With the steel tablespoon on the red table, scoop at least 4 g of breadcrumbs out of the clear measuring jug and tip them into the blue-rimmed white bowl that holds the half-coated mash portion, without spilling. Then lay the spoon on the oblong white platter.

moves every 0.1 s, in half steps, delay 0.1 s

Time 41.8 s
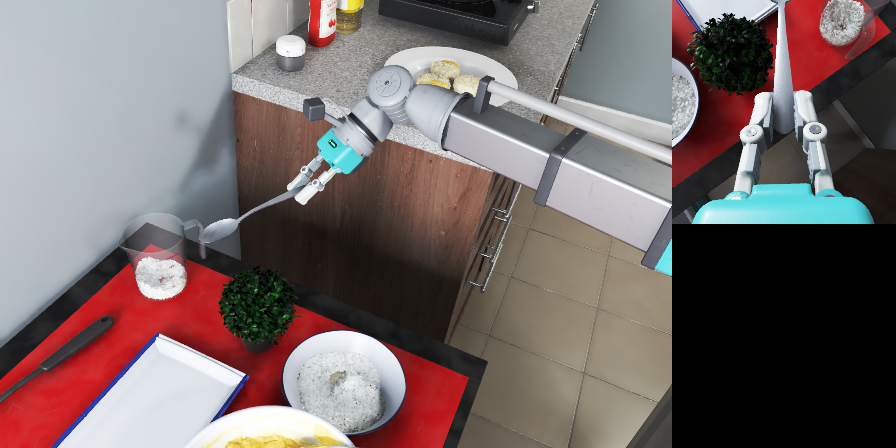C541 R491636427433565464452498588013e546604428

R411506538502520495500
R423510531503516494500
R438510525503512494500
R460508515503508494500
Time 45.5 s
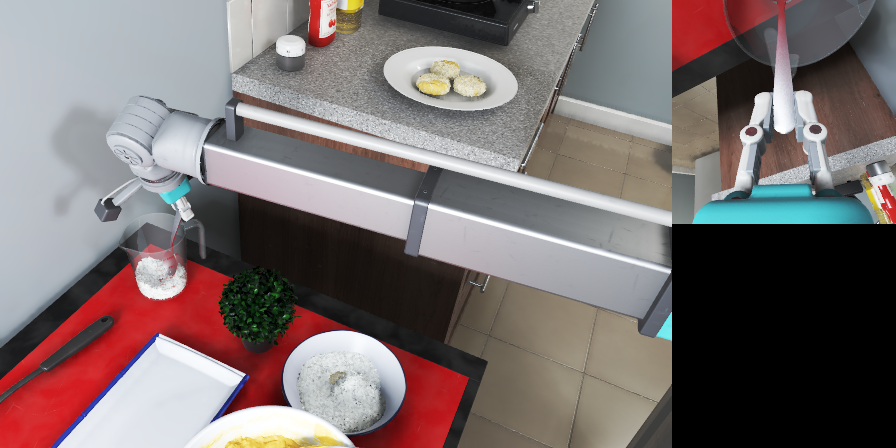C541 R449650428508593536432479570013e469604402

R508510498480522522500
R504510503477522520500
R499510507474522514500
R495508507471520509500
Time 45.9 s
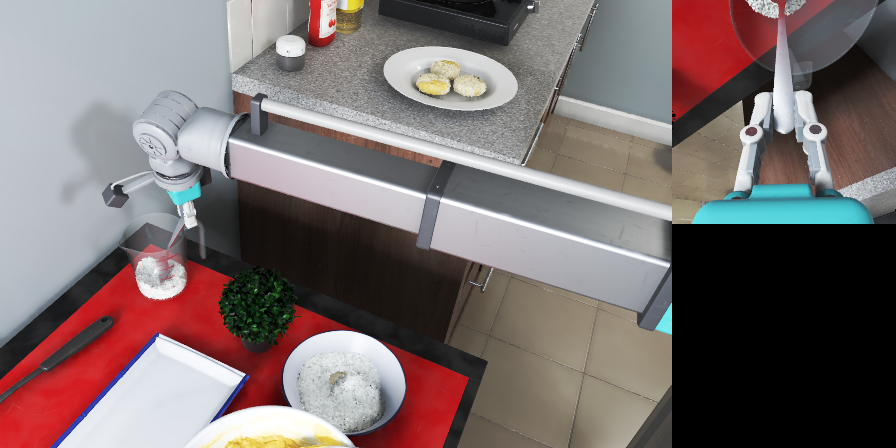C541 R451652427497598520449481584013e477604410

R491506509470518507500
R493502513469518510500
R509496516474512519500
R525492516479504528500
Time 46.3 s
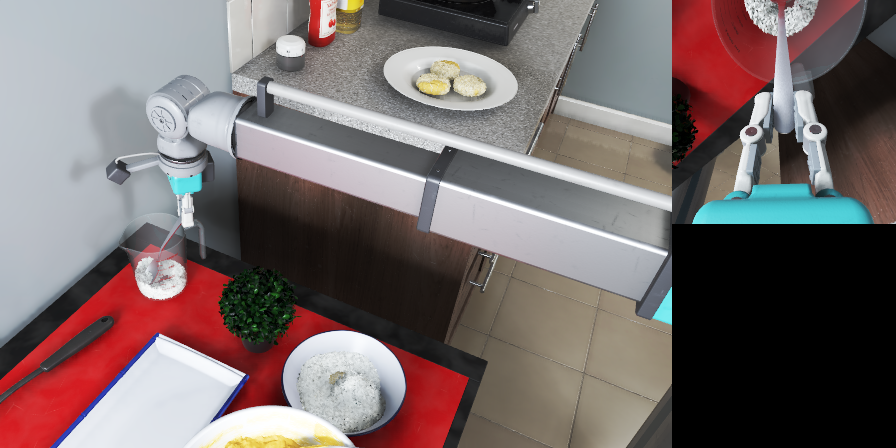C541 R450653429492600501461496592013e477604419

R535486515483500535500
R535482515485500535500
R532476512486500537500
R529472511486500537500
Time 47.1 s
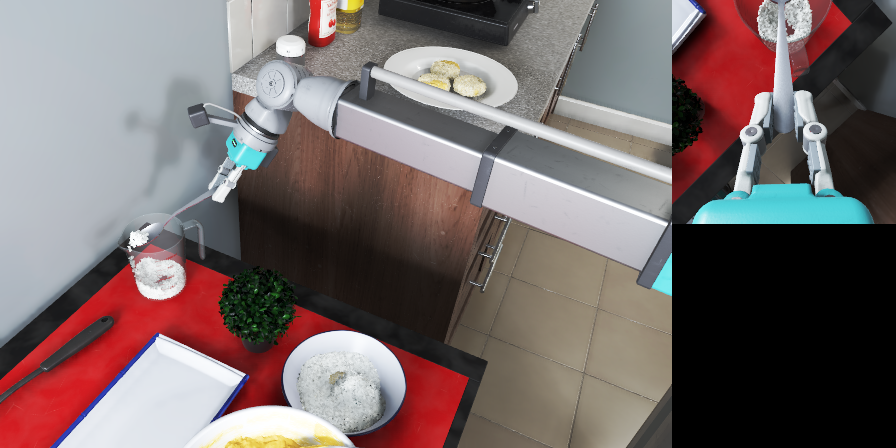C541 R464644436446581479463500593013e511604433

R529458511487500535500
R520462507488500527500
R509472504492500518500
R504482503495500512500
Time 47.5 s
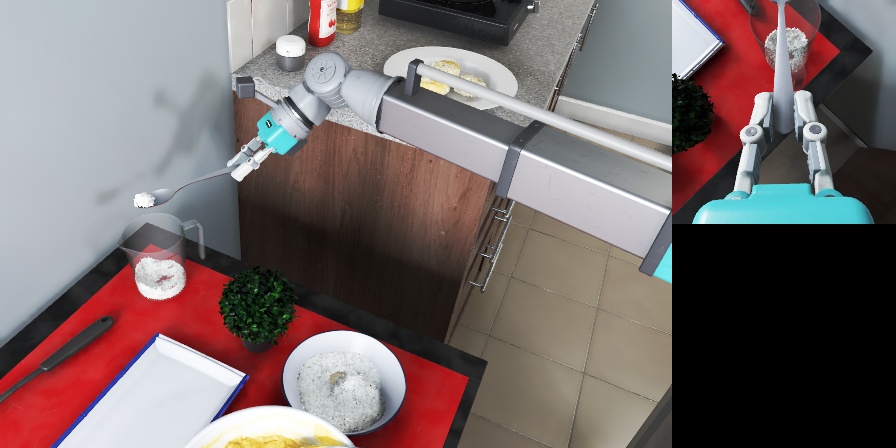C541 R470635438428564472463500593013e526604437

R503490501498500505500
R502496499
hold
hold
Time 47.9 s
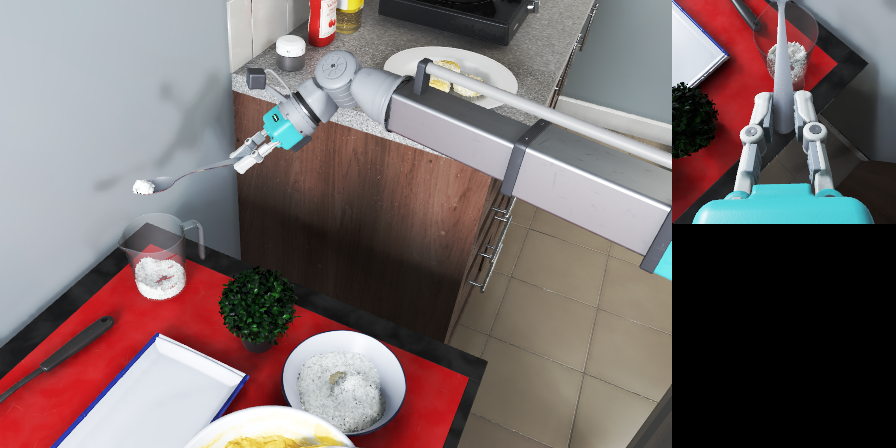C541 R471633439425559470463500593013e528604438

hold
R511500494
R520500487
R527498483500498500500
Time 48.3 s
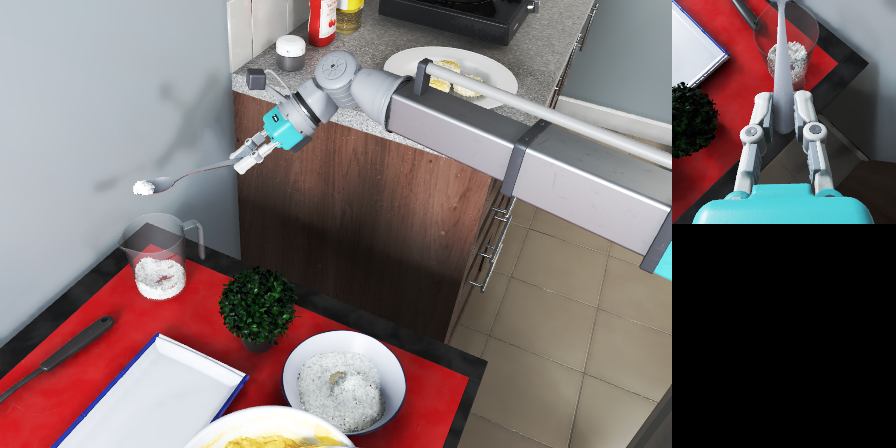C541 R472633438425559470463500593013e530604437

R531498478
R545500470500498500500
R560500460500496500500
R576500451500496500500
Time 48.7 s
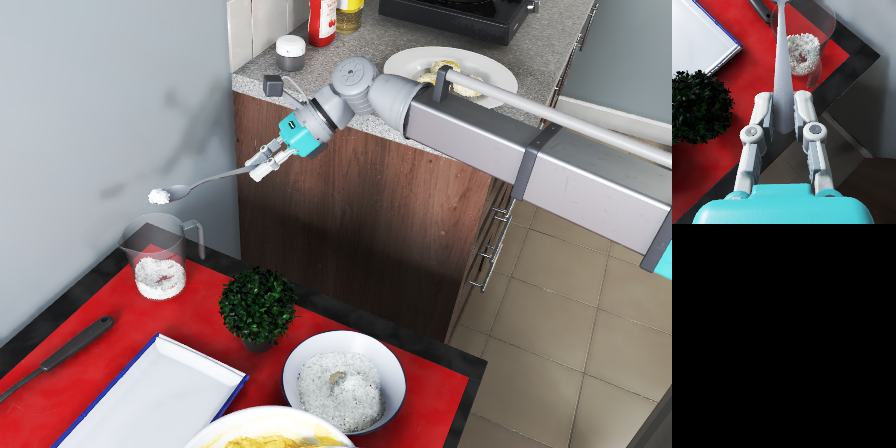C541 R481633432425559469462500592013e539604431

R585500444500496500500
R596500438500494500500
R599502436501494497500
R599502434501494497500
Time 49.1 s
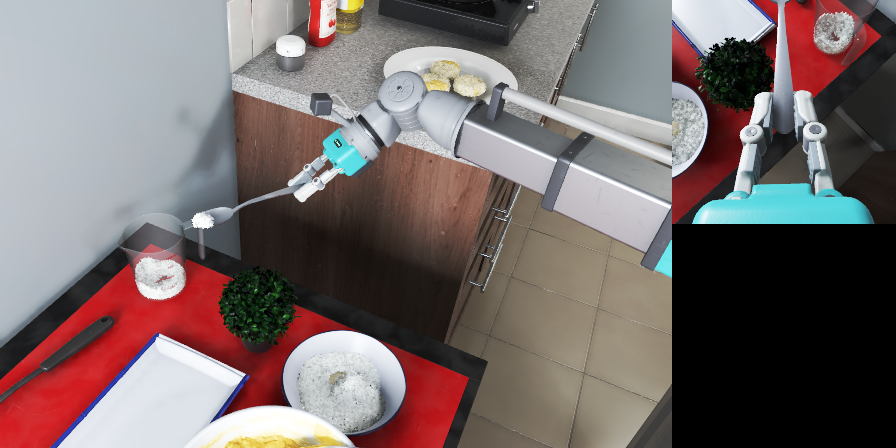C541 R500633420427559467458500591013e558604419

R599502434501494497500
R599502436501496497500
R599504436503496496500
R592510435503494494500
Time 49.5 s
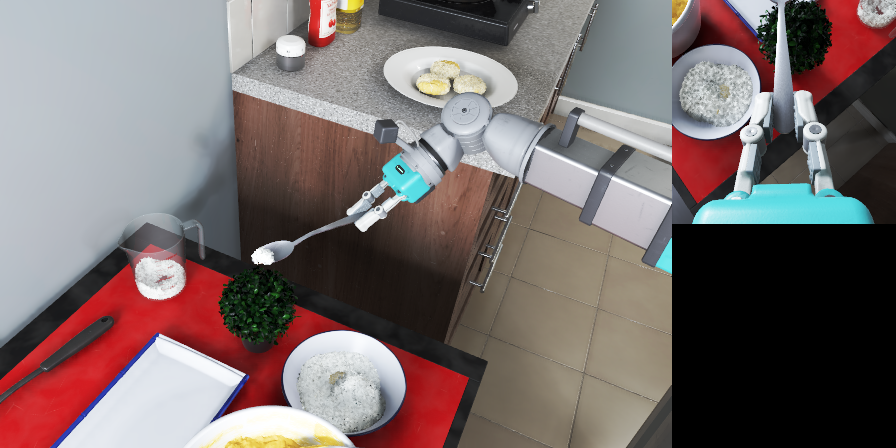C541 R518634408428560465456500590013e573604409

R584514440505494488500
R569518451506496485500
R553520459507496484500
R539520467507498487500
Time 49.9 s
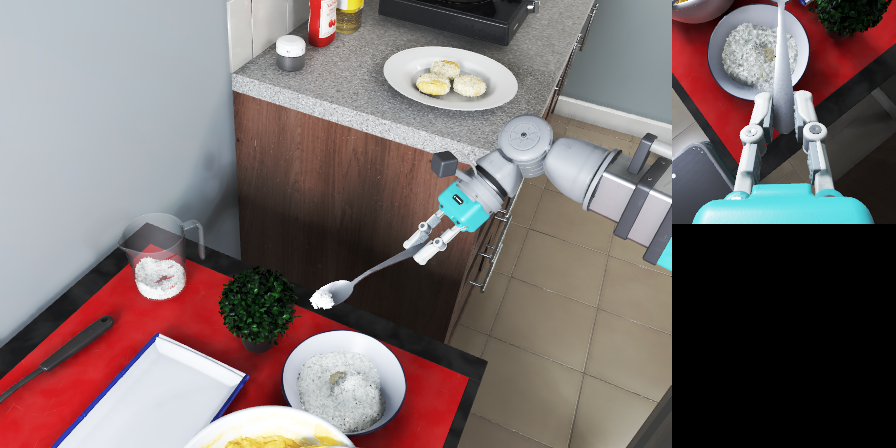C541 R536637396434567465453500588013e588604397

R528516476506498490500
R518512483504498491500
R509508491503500494500
R504502495
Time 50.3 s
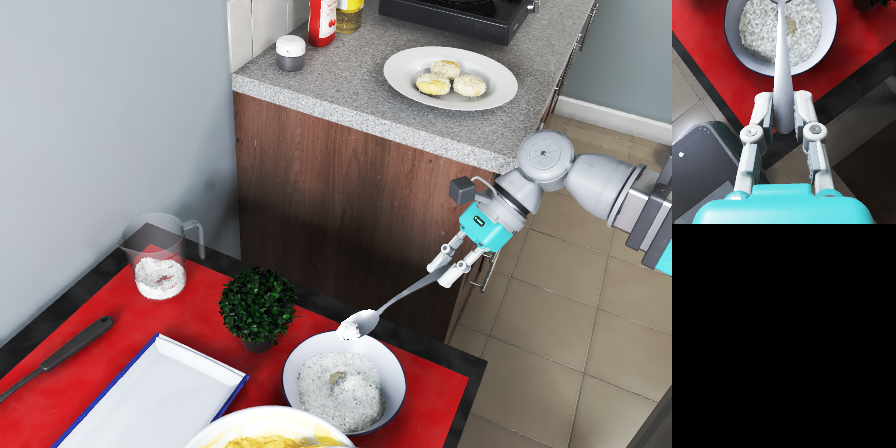C541 R543640390441574467451500587013e592604390

R502500499
hold
hold
R497502499504498498500
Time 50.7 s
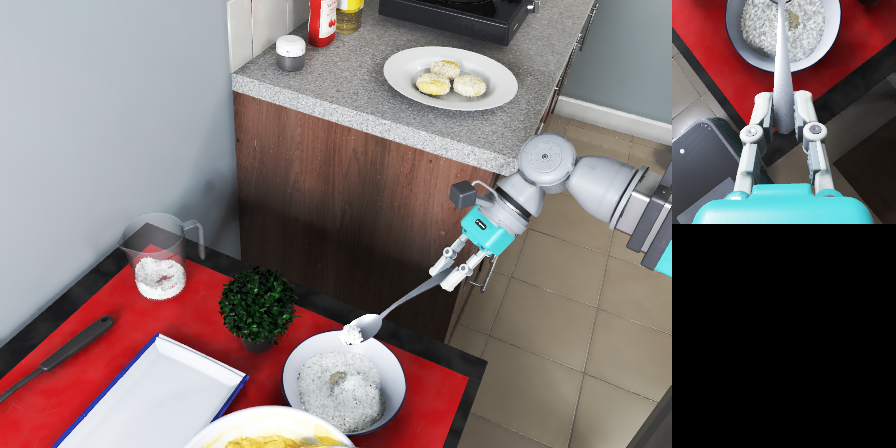C541 R544641390441574468452500588013e592604390

R496506500508494498500
R492510502516490496500
R489514504523486496500
R485514506530478500500
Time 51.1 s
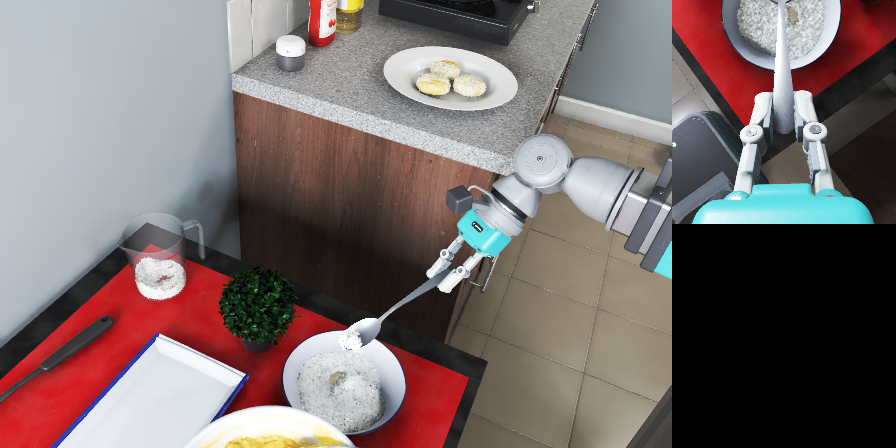C541 R542642390445578471447494585013e589604388

R482514508536470503500
R482510508538466507500
R482506510539464508500
R482502510537464509500
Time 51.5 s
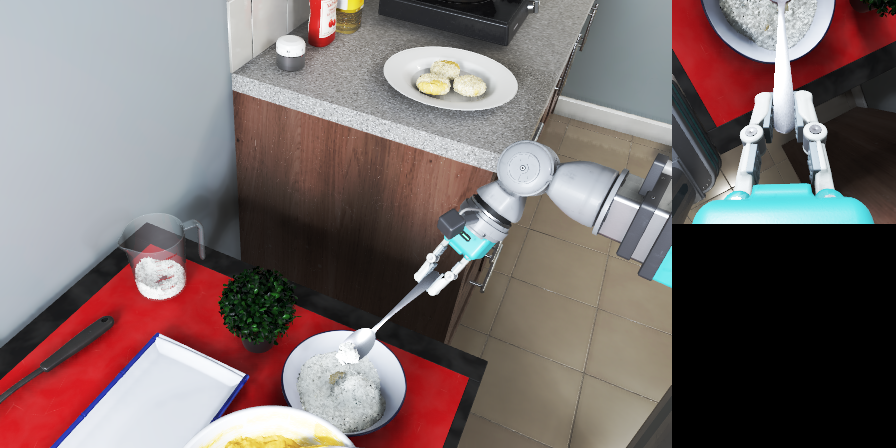C541 R539645391448583480431472566013e585604387

R482500510535462510500
R484498509536462512500
R485496506535462513500
R484494504533460514500
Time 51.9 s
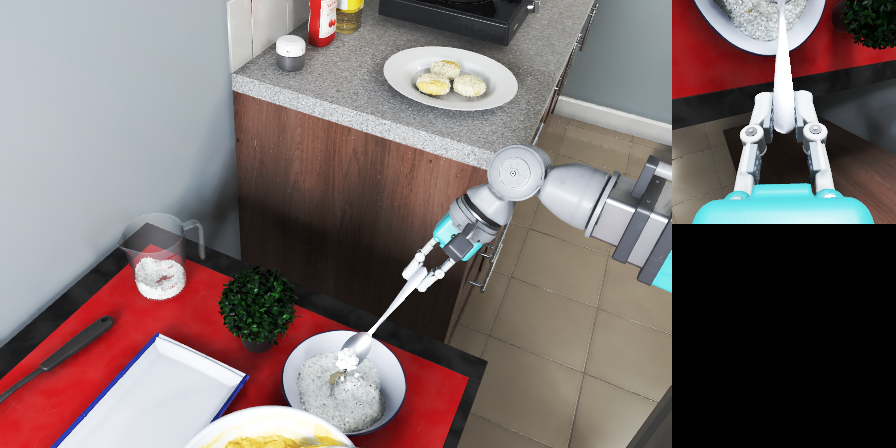C541 R535645393446583487420454539013e583604386

R484492504532460512500
R486492503530462513500
R487492501528464514500
R491494500522470511500
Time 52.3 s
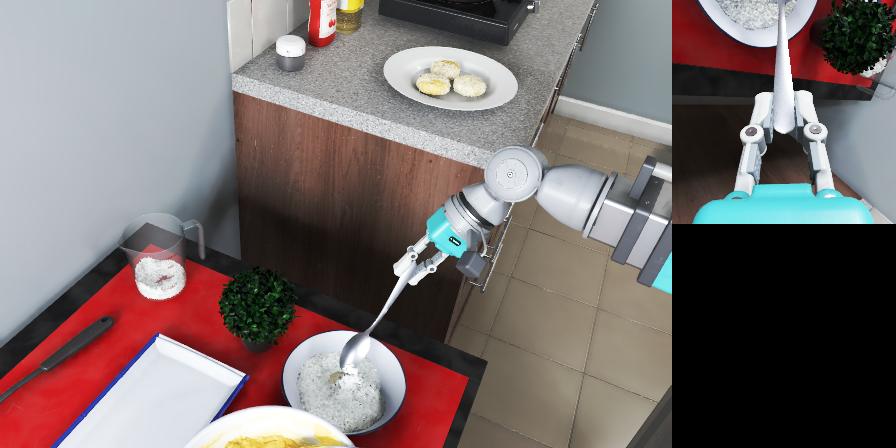C541 R532643394441580490419441502013e582604385

R493494499518476508500
R495494498513482507500
R496496497509486504500
R499498498505492502500
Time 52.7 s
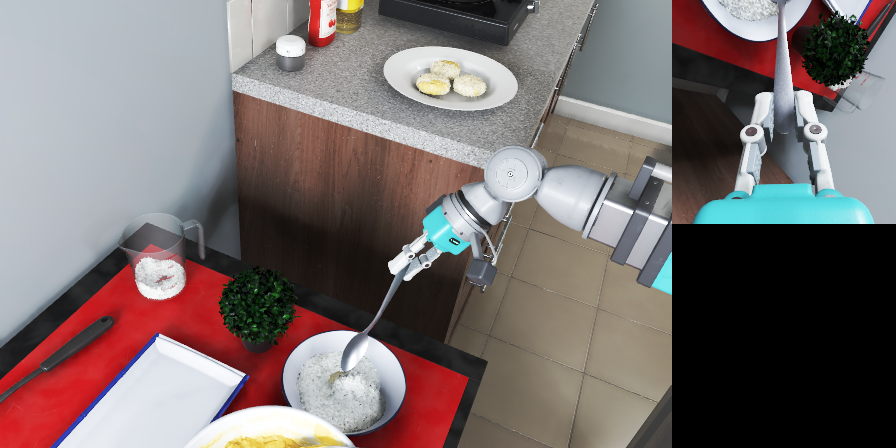C541 R530642394438578490425437478013e582604385

R500498500501498502500
R503498501496504500500
R506498503490510499500
R512498505481520499500
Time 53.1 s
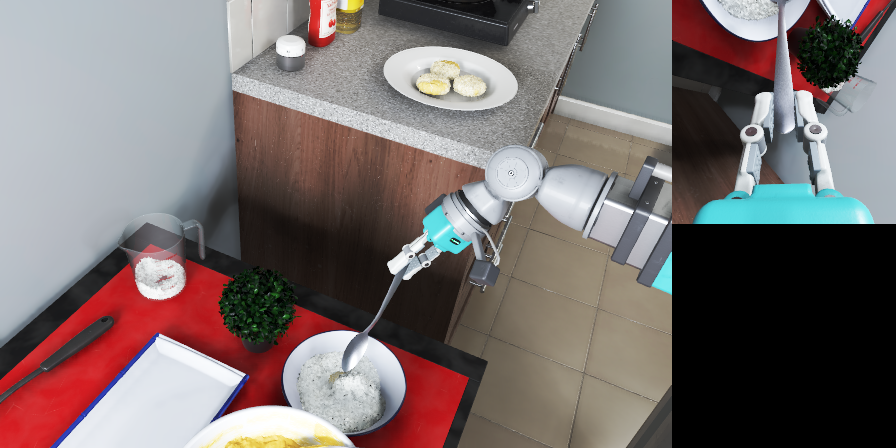C541 R530642394437577489426437478013e583604386

R516496507474528498500
R517494506464532497500
R514492504457536496500
R507490501452536497500
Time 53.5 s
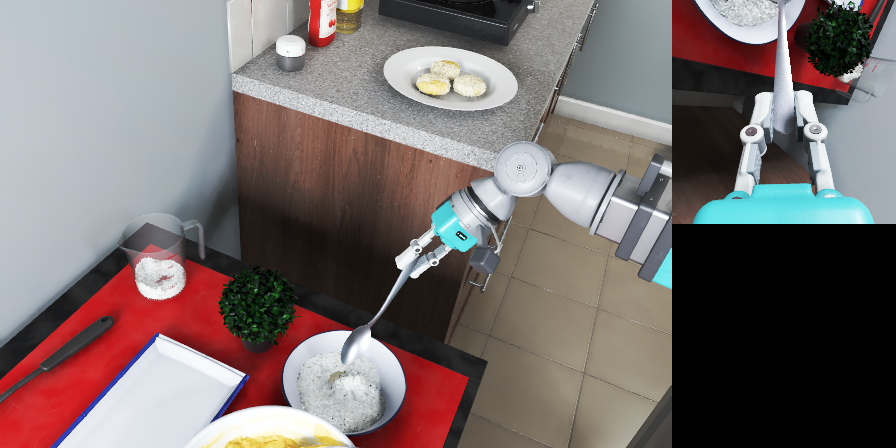C541 R534641395436575485423436508013e586604388

R502488499450532496500
R489484497448528497500
R472480495445524496500
R446486489448518488500
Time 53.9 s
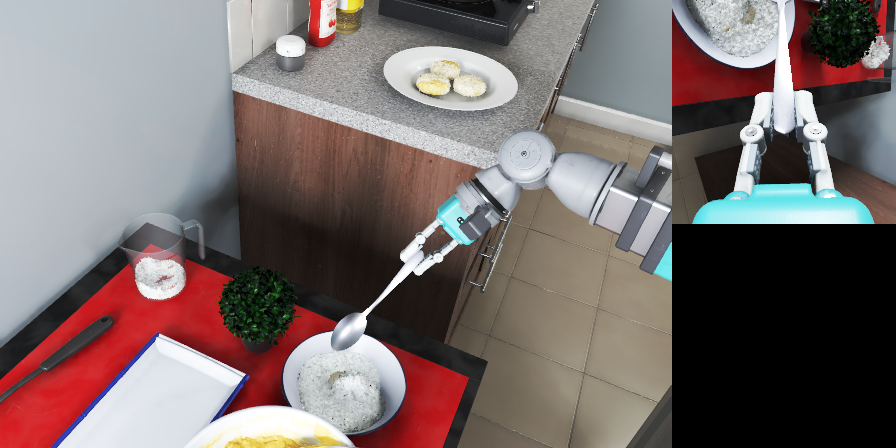C541 R533639395434571475427447543013e586604392

R420494483450512480500
R392500477459506475500
R375502475467500473500
R366504476475494475500
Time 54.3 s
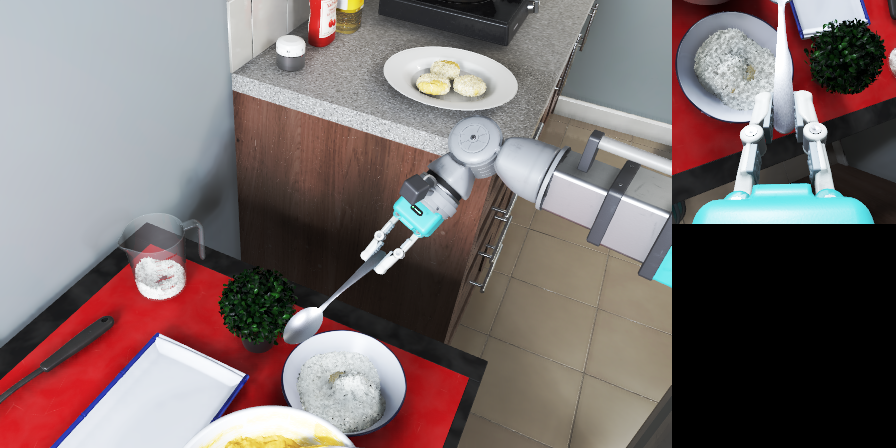C541 R514637391441568455427480565013e559604400

R367504478481490478500
R366504480490484482500
R366508480499480487500
R372516479509480488500
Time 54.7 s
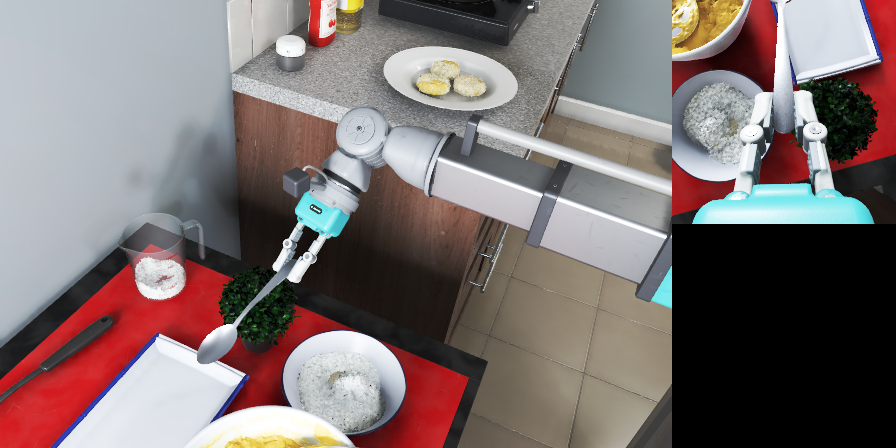C541 R489638387455570444421498561013e533604402

R381522474517480489500
R399528474523482487500
R418532472528486485500
R439530472531490485500
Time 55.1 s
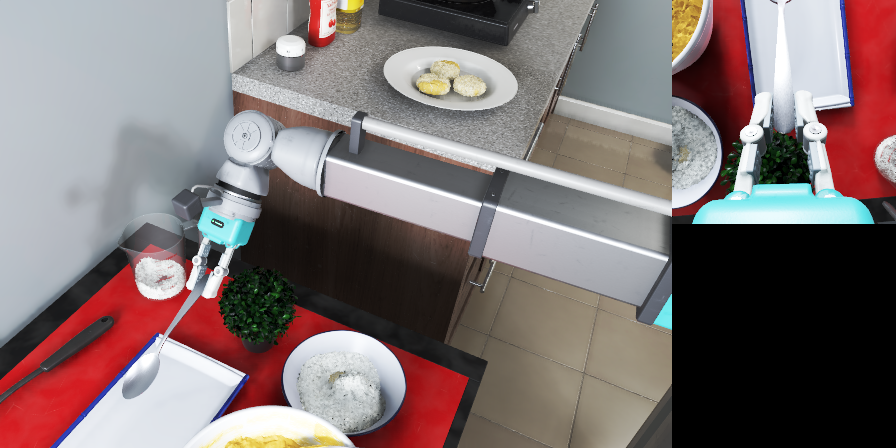C541 R461644381472581448412500548013e495604396

R455528472531494485500
R475520480524498489500
R488510486517500493500
R496504493
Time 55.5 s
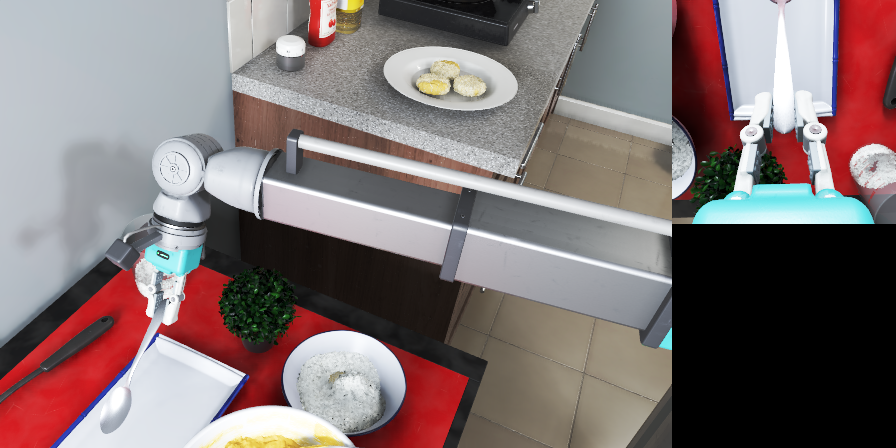C541 R453649376482591463410500544013e486604387

hold
hold
hold
R500502500
R500512500e498512501
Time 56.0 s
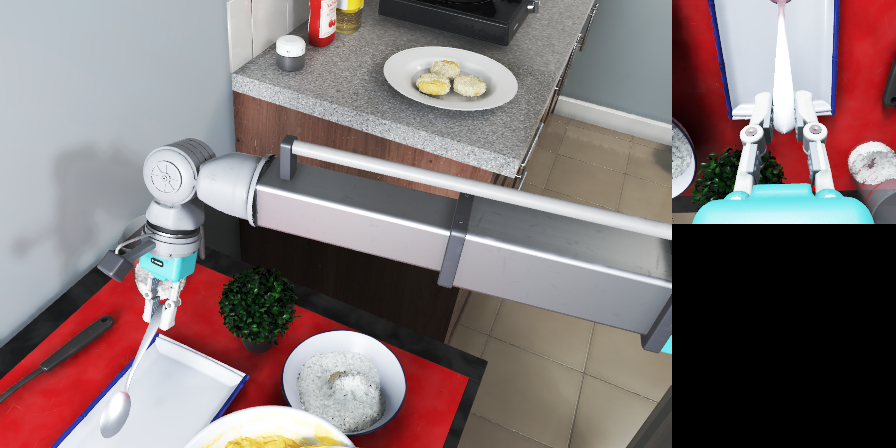C541 R452650375483593467410500545013e485604384

R500526500e498526501
R500540500e498538501
R500552500e497544499
R500560500e495546496
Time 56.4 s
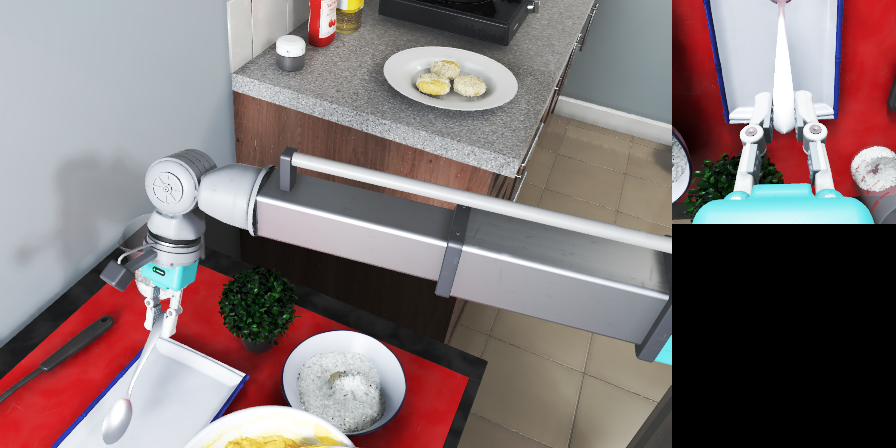C541 R452655375483593467410500545013e485609385

R500556500e496546497
R500556500e497544499
R501556502e498544501
R500556500e497544499
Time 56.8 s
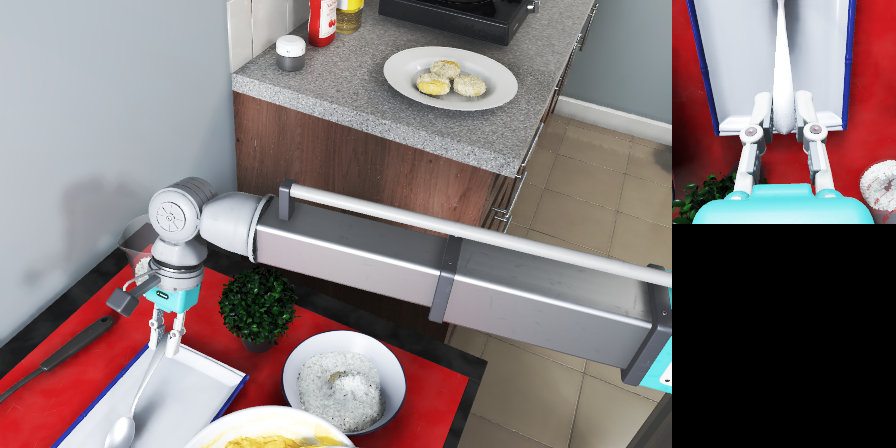C541 R452665375483593467410500545013e485619384

R500556500e497544499
R500556500e496544497
R500556500e496544497
R500554500e497544499
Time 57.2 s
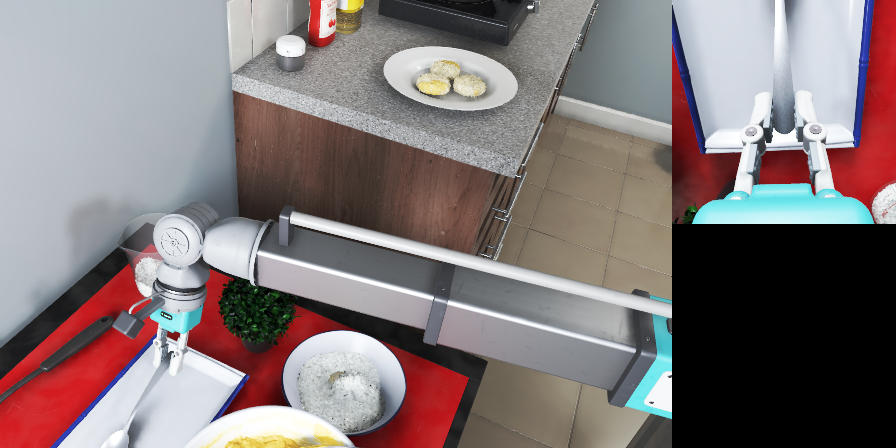C541 R452675375483593467410500545013e485629384

R500546500e498544501
R500534500e499534503
hold
hold
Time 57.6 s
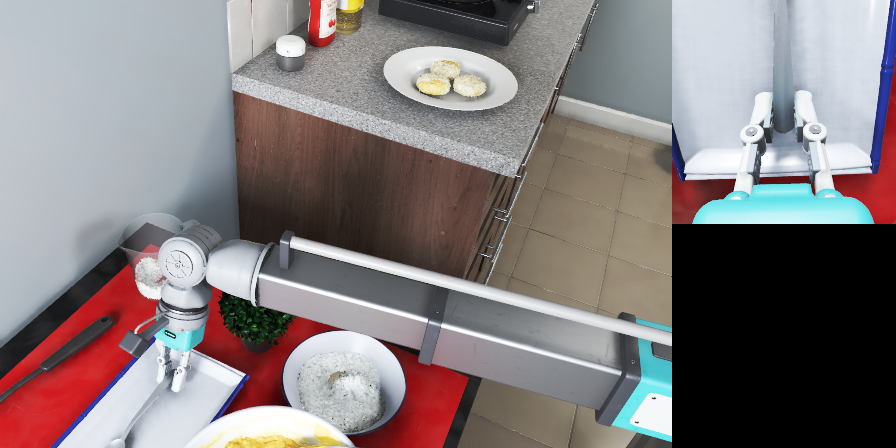C541 R452684375483593466410500545012e485639385

hold
hold
hold
R500500500500500500530
hold
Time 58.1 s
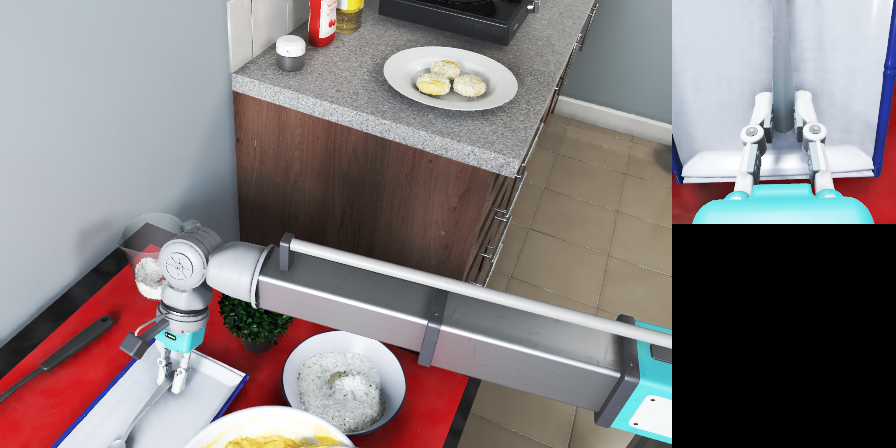C541 R452684375483593467410500545012e485639385

hold
hold
hold
hold
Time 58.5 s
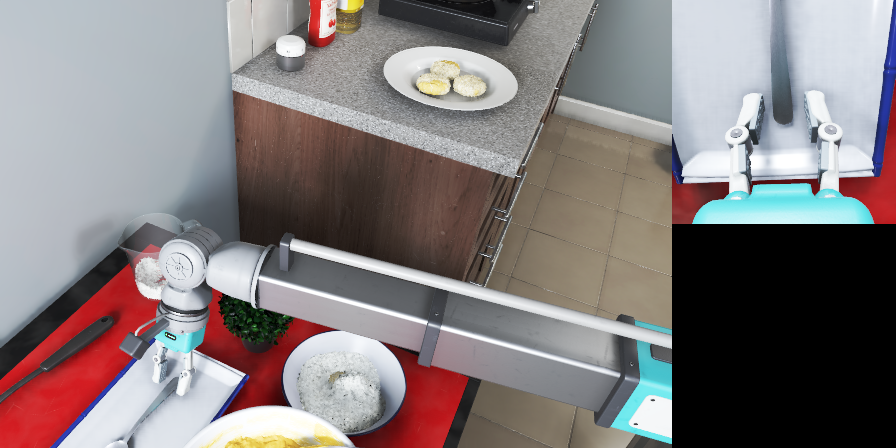C541 R452684375483593467410500545033e485639385

hold
hold
hold
hold
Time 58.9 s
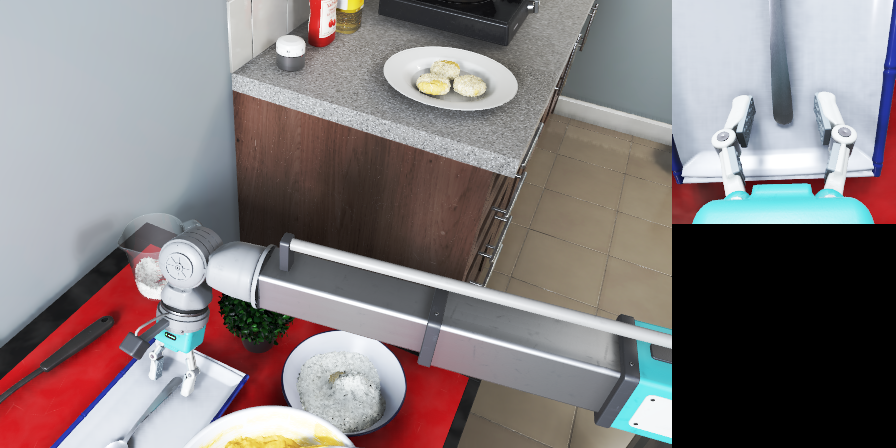C541 R452684375483593467410500545042e485639385

R500498500
R500490500e498492501
R500478500e498478501
R500462500e498466501
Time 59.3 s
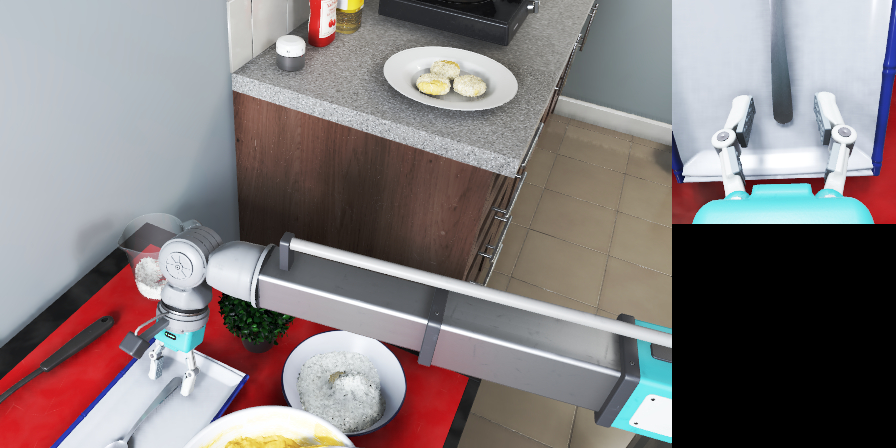C541 R452683375483593467410500545042e485637385

R500450500e499456503
R500440500e500454504
R500442500e500456504
R500442500e499456503
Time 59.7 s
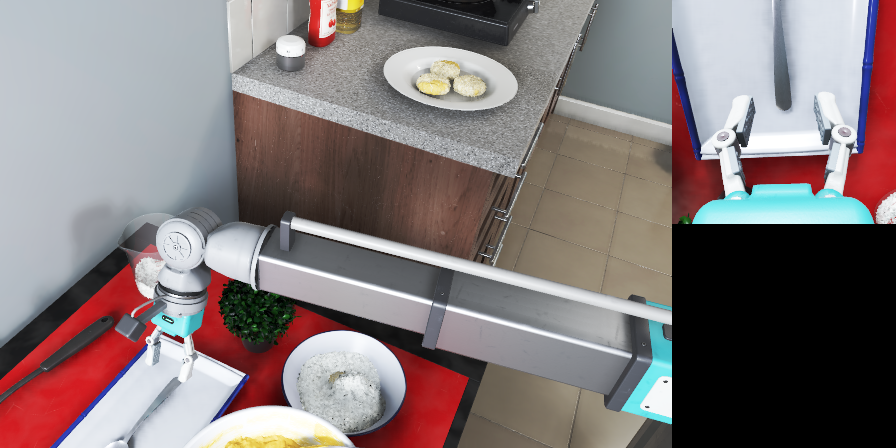C541 R452673375482592465410500545042e485627385

R499444498e498456501
R500446500e498456501
R500446500e498456501
R500444500e498456501
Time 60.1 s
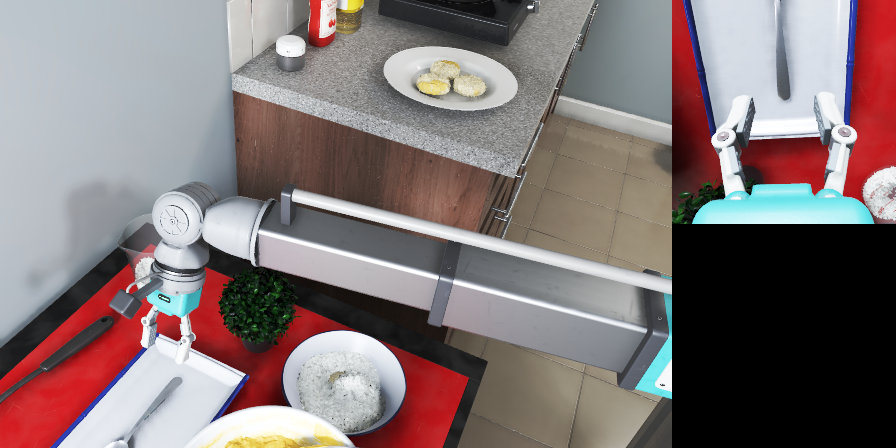C541 R452663375482592465410500545042e485617385

R500448500e497456499
R500460500e497458495
R502476499e498476496
hold
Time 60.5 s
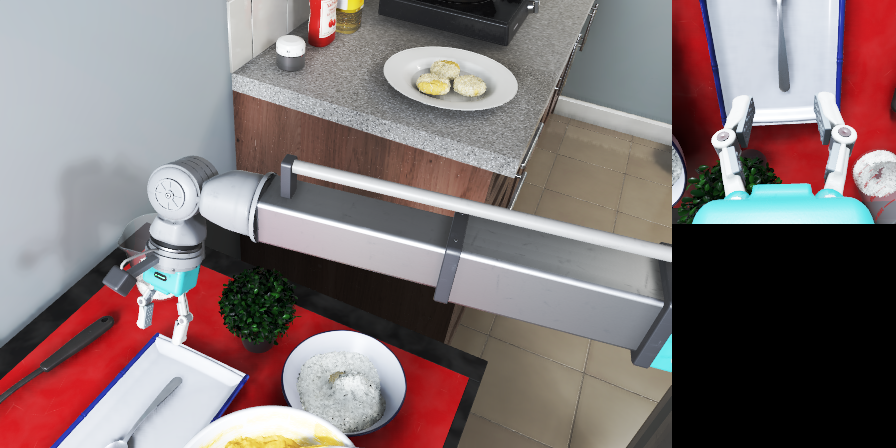C541 R452655375483593466410500545042e485610385

R500502500
hold
hold
hold
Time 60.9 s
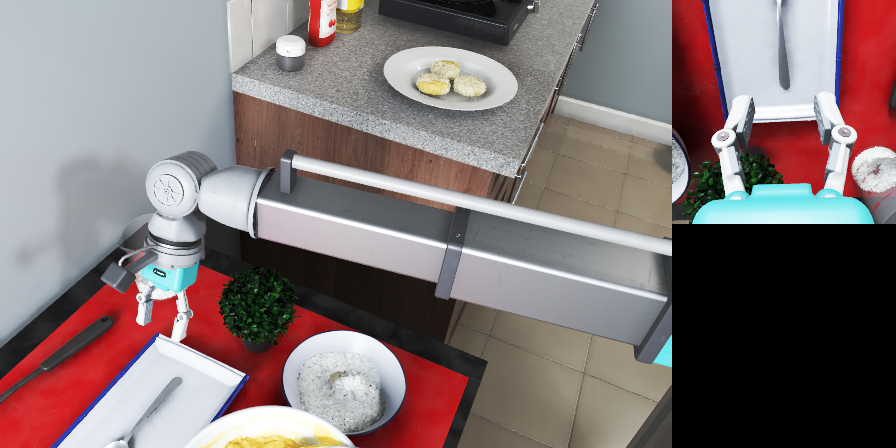C541 R452654375483593467410500545042e485609385

hold
hold
hold
hold
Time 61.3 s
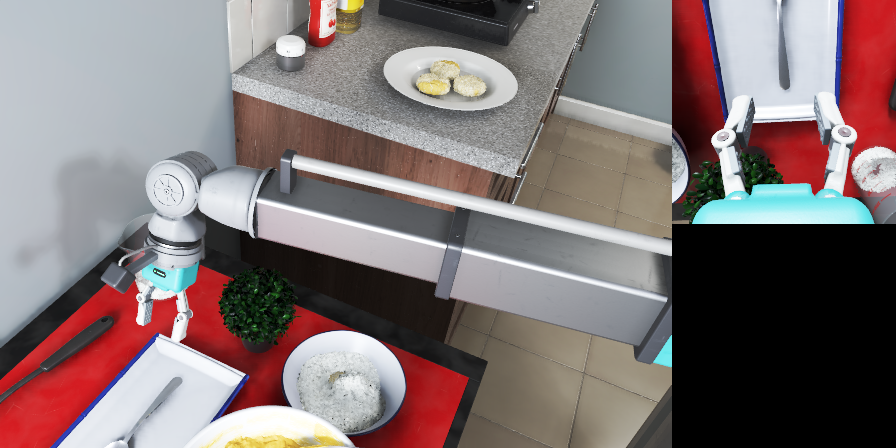C541 R452654375483593467410500545042e485609385

hold
hold
hold
hold
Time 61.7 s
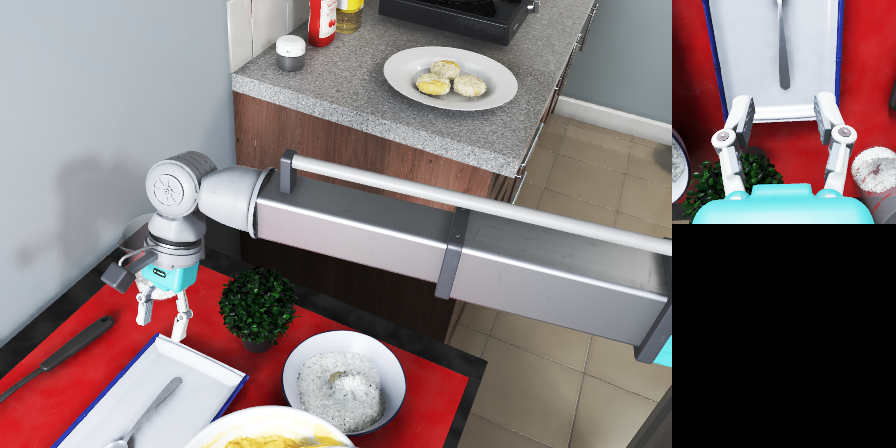C541 R452654375483593467410500545042e485609385

hold
hold
hold
hold
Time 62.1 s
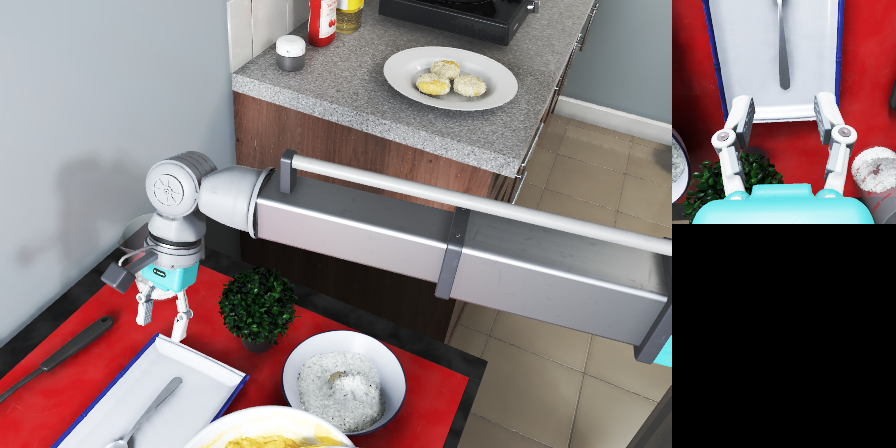C541 R452654375483593467410500545042e485609385

done
